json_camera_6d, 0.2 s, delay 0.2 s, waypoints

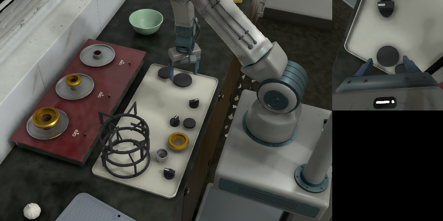R 65 -140 1510, -1 68 74, -94 25 -24, 87. Camera 1067, 1 -67 -74
{"arm": {"position": [0.065, -0.140, 1.510], "rotation": [0.347, 0.695, -0.630, -0.938, 0.248, -0.243], "gripper": 0.087}}

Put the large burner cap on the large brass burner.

{"arm": {"position": [0.065, -0.138, 1.512], "rotation": [0.358, 0.691, -0.629, -0.934, 0.260, -0.245], "gripper": 0.087}}
